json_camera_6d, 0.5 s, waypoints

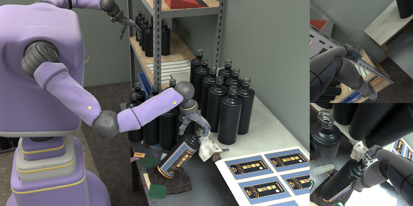R 130 113 1350, -33 84 44, 92 16 37, 80, tips 18 12 108, 26 108 94, 7 108 94. L -131 -345 1852, 1 84 54, -97 13 -20, 83, tips 17 11 104, 26 -92 107, 7 -92 107. Camera 1029, 0 -85 -53
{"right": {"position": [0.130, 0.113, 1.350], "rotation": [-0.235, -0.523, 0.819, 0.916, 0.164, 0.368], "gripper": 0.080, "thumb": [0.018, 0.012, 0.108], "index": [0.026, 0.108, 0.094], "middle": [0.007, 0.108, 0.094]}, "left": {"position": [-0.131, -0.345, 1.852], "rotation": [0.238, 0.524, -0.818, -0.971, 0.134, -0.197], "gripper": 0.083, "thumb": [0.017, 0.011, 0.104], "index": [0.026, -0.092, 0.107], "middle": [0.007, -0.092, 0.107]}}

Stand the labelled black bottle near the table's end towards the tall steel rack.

{"right": {"position": [0.116, 0.114, 1.347], "rotation": [-0.239, -0.522, 0.819, 0.910, 0.174, 0.376], "gripper": 0.065, "thumb": [0.019, 0.013, 0.108], "index": [0.026, 0.087, 0.101], "middle": [0.007, 0.098, 0.099]}, "left": {"position": [-0.133, -0.345, 1.852], "rotation": [0.237, 0.524, -0.818, -0.971, 0.135, -0.195], "gripper": 0.083, "thumb": [0.017, 0.011, 0.104], "index": [0.026, -0.092, 0.107], "middle": [0.007, -0.092, 0.107]}}
